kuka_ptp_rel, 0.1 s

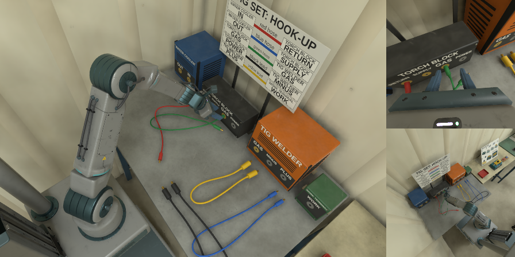R joints -28 33 -17 109 -77 19 -68, 667 51 974, 63 -30 -72, -43 -90 0, 46. Torso joints 529. Base. Camera 80 -389 1852, 42 41 -81, 75 -66 5

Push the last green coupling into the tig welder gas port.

PTP_REL {A1 0.88, A2 0.54, A3 1.97, A4 -2.09, A5 5.75, A6 4.66, A7 -1.69}
